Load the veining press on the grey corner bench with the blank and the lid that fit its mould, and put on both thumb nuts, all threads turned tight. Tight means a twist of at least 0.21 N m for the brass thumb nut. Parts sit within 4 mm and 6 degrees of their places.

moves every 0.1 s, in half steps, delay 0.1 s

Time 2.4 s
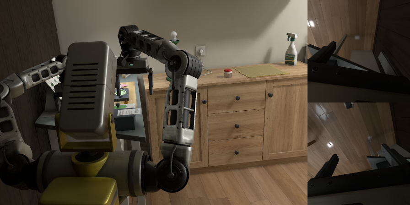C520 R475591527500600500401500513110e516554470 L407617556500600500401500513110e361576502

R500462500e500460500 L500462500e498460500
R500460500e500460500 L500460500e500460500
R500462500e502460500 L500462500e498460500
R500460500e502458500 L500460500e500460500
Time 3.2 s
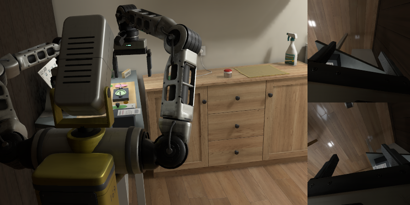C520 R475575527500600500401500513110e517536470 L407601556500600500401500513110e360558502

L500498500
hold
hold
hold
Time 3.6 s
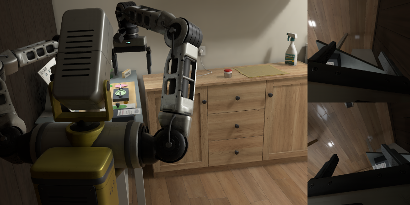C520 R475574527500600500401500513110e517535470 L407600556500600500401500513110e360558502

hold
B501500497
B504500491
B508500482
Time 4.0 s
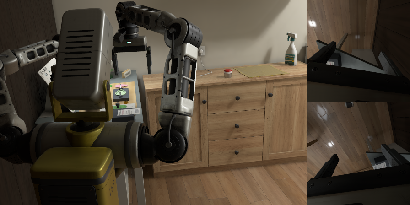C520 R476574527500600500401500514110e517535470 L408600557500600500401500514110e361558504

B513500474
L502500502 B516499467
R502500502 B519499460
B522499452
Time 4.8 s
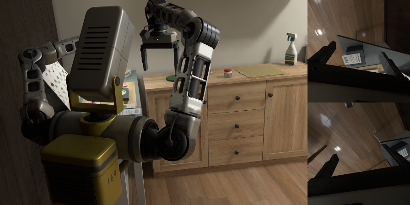C520 R506574533500600500409500540110e530535467 L449600580500600500409500540110e389557542

B535498426
R502500499 L502500499 B536497422
B537497419
B538497417
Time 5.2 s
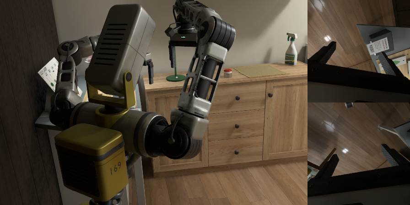C520 R532574531500600500420500560110e541535461 L487600590500600500420500560110e420557567

B539497417
B539497417
B539497417
B538497417
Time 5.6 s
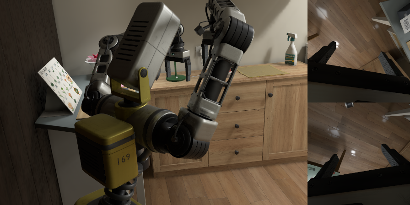C520 R559574523500600500438500578110e550535453 L530600591500600500438500578110e460557585

B537497419
B536497423
B535498426
B533498430
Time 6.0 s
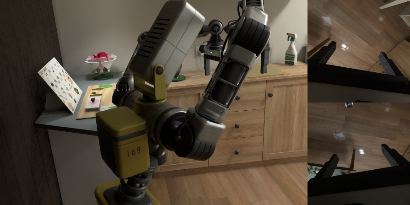C520 R581574509500600500458500591110e556535443 L570600582500600500458500591110e499557593

B530498435
B527498441
B525499447
L498500501 B522499453
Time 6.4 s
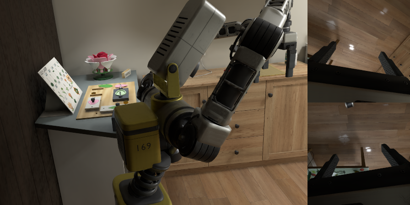C520 R596574495500600500475500597110e559535435 L598600569500600500475500597110e531557592

R500500502 B519500460
B515500467
B511500475
B508500483
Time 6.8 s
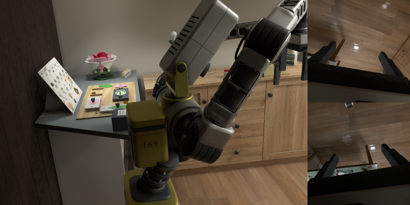C520 R603574486500600500485500599110e561535430 L612600560500600500485500599110e548558590

R498500502 L498498502 B504500491
hold
L498500502
hold
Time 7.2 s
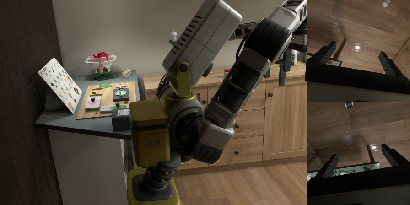C520 R604574485500600500487500599110e561535430 L614600558500600500487500599110e551558589

hold
hold
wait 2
B502500502
B505500506
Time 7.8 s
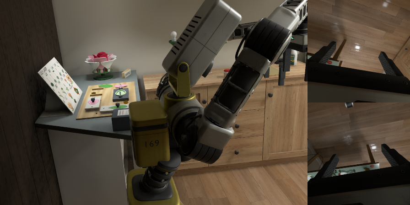C520 R604574485500600500487500599110e561535430 L614600558500600500487500599110e550558590

B508500511
B512500515
B516500519
B519501524
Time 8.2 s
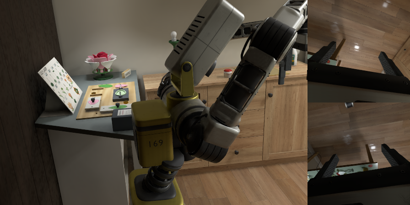C520 R607574488500600500484500599110e566535432 L615600562500600500484500599110e551558591

B522501528
R500500502 L500500502 B526501532
L500500502 B529501536
B532501541
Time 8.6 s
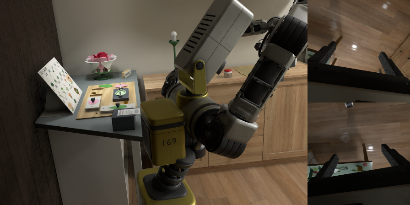C520 R617574500500600500475500597110e584535442 L618600574500600500475500597110e551558598

B535501545
R499500502 B539501548
B542502551
B544502555
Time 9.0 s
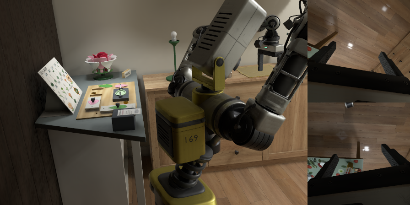C520 R630574519500600500462500592110e606535457 L621600592500600500462500592110e551558607

B546503559
B549503562
L499500502 B552503565
B555503568
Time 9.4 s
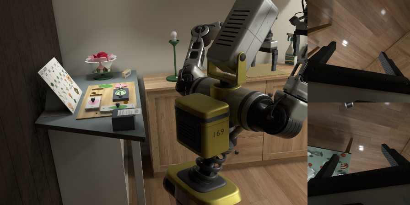C520 R642574546500600500446500584110e630535481 L620600616500600500446500584110e549558619

B557504571
R499500502 B558504573
B560504575
R499500501 B562504578
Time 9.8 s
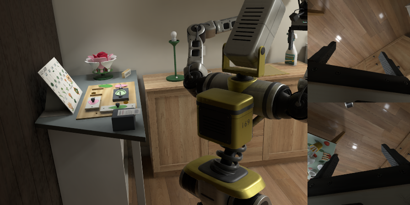C520 R651574580500600500429500570110e653535515 L614600644500600500429500570110e543558631

B564505580
L498502501 B565505582
B566505583
B567505585
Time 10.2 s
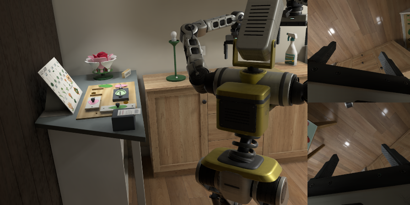C520 R651574620500600500414500551110e669535557 L600600673500600500414500551110e534558644

B568506586
B569506587
B570506587
B570505588
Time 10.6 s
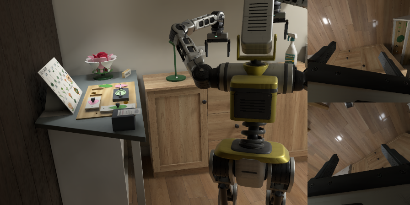C520 R641574661500600500404500527110e674535605 L577600699500600500404500527110e521558654

B570505588
B570506588
B570506588
B570506588
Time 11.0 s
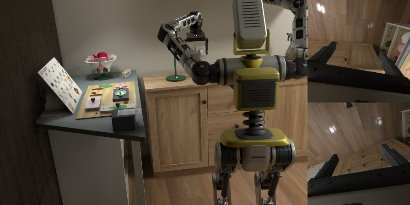C520 R620574699500600500400500501110e666535654 L549600719500600500400500501110e506558661

B569505587
B569505586
B568505585
B567505584
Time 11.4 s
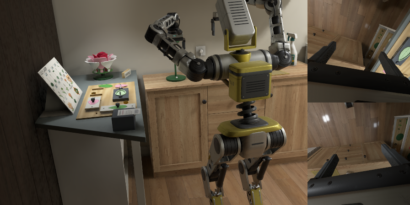C520 R594574726500600500402500478110e653535688 L520600730500600500402500478110e494558664

B565505582
B564505580
B563505579
B561505577
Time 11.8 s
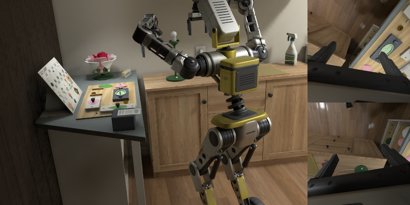C520 R555574750500600500412500452110e618535734 L483600734500600500412500452110e475558662

B559504574
B557503572
B555503569
B553503566
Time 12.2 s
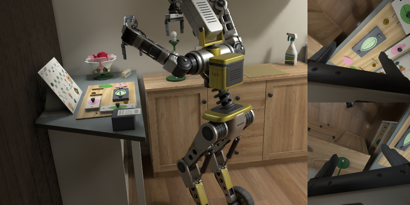C520 R521574762500600500425500434110e587535759 L454600729500600500425500434110e462558658

B550503563
B548503560
B545503557
B542502553
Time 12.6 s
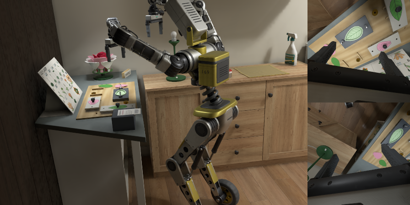C520 R490574765500600500438500421110e556535774 L431600721500600500438500421110e452558652

L501500502 B539502550
B537501546
B534501542
R501500502 B530501538
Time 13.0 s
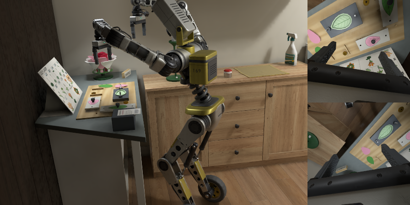C520 R466574763500600500451500413110e531535782 L414600711500600500451500413110e445558647

B527501534
B524501530
B520500525
B517500521
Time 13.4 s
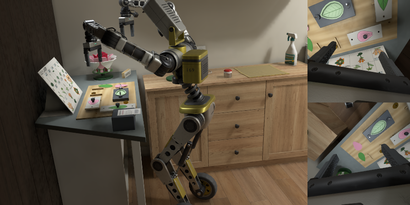C520 R452574761500600500459500409110e518535784 L405600704500600500458500409110e442558644

B514500517
L501498502 B510500513
B506500508
hold
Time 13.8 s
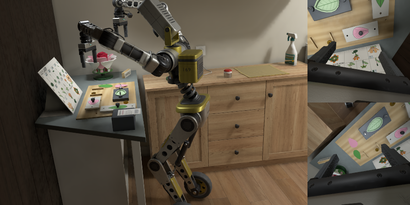C520 R443574758500600500464500407110e507535786 L399600699500600500464500407110e440558641

R503500501 B501500506
B500500516
B500500530
R499500496 L499502496 B500500543
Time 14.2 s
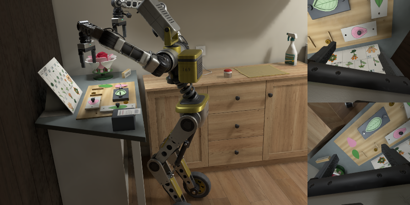C520 R441574756500600500467500406110e504535785 L399600695500600500467500406110e443558637

B500500555
B500500564
L501500498 B500500570
B500500574
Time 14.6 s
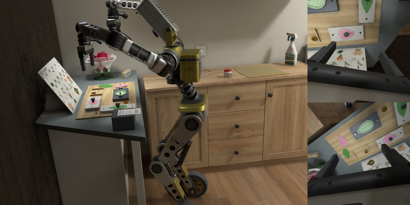C520 R434574740500600500483500401110e490535779 L403600673500600500483500401110e457558622

R500500498 B500500575
B500500574
B500500570
B500500563
